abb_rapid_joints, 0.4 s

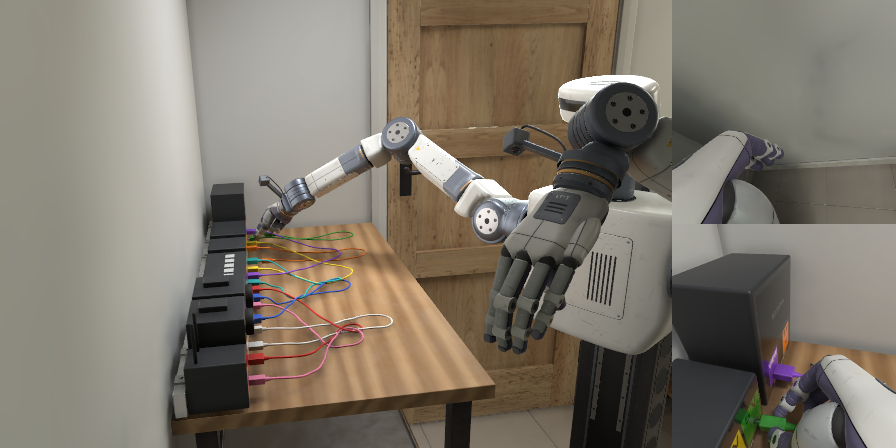R joints 10 118 -61 73 -105 31 -45, 278 -916 40, 49 -34 -80, -56 -83 1, 1, tips 15 35 124, 18 57 126, 7 45 62, -10 43 56, -22 42 51. L joints 111 35 -72 85 76 -98 47, 601 171 278, 0 0 -100, -100 0 0, 96, tips 15 12 123, 21 -106 124, 4 -106 125, -13 -107 122, -28 -104 102. Torso joints 540. Base. Camera 1104 463 551, -61 -74 -29, -77 64 -2
T_ROB_R: MoveAbsJ [9.9,117.9,-60.5,72.6,-105.1,31.0,-44.7], vmax, fine, tool0;
T_ROB_R: g_MoveTo 1.0;
T_ROB_R: Set_thumb [14.6,35.2,123.7];
T_ROB_R: Set_index [17.5,57.2,125.6];
T_ROB_R: Set_middle [6.6,45.1,62.5];
T_ROB_R: Set_ring [-9.8,42.6,55.7];
T_ROB_R: Set_little [-21.8,41.5,50.6];
T_ROB_L: MoveAbsJ [111.5,35.0,-71.7,85.1,76.5,-97.9,47.2], vmax, fine, tool0;
T_ROB_L: g_MoveTo 96.0;
T_ROB_L: Set_thumb [15.1,12.0,123.1];
T_ROB_L: Set_index [21.1,-105.7,124.2];
T_ROB_L: Set_middle [4.0,-106.2,125.3];
T_ROB_L: Set_ring [-12.5,-106.9,121.5];
T_ROB_L: Set_little [-28.1,-104.4,102.2];
Set_torso [540.3];
Set_base [0.0,0.0,0.0];

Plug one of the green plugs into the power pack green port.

T_ROB_R: MoveAbsJ [9.6,117.8,-59.8,72.8,-105.6,31.3,-44.3], vmax, fine, tool0;
T_ROB_R: g_MoveTo 0.0;
T_ROB_R: Set_thumb [20.9,56.7,115.5];
T_ROB_R: Set_index [21.4,32.0,114.0];
T_ROB_R: Set_middle [6.6,45.1,62.8];
T_ROB_R: Set_ring [-10.0,42.6,55.6];
T_ROB_R: Set_little [-21.4,41.3,51.0];
T_ROB_L: MoveAbsJ [111.4,35.0,-71.7,85.0,76.5,-97.8,47.1], vmax, fine, tool0;
Set_base [0.1,0.0,0.0];
